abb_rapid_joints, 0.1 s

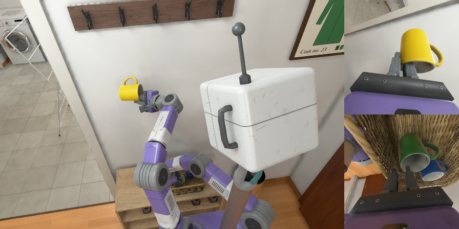R joints -38 85 0 65 -40 68 153, 431 99 127, 2 -46 -89, 100 5 0, 23. L joints -22 11 6 79 -88 75 -39, 530 279 772, 67 68 -30, 48 -9 87, 14. Torso joints 195. Camera -296 210 1417, 73 -8 -68, -15 -99 -4
T_ROB_R: MoveAbsJ [-37.9,85.0,-0.1,65.4,-39.6,68.0,153.0], vmax, fine, tool0;
T_ROB_R: g_MoveTo 22.6;
T_ROB_L: MoveAbsJ [-21.9,10.7,5.7,78.8,-87.7,75.3,-39.2], vmax, fine, tool0;
T_ROB_L: g_MoveTo 13.6;
Set_torso [194.5];

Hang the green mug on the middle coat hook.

T_ROB_R: MoveAbsJ [-36.4,88.0,0.6,63.9,-41.6,66.7,154.1], vmax, fine, tool0;
T_ROB_L: MoveAbsJ [-22.0,10.6,5.7,78.9,-88.0,75.3,-39.1], vmax, fine, tool0;
T_ROB_L: g_MoveTo 0.0;
